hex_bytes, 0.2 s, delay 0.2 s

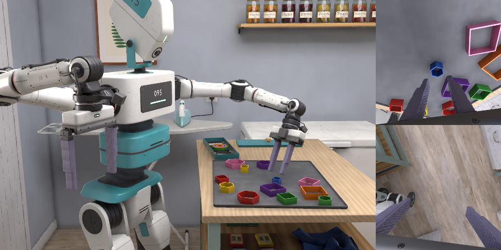R -234 322 931, 0 100 0, -50 0 -87, 128. L 341 495 1485, -33 89 -31, 69 0 -72, 42. Base. Camera 1418, 0 21 98, 100 1 0

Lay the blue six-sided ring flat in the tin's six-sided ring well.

8008008008008008000008417F987D800800800ACE800800800
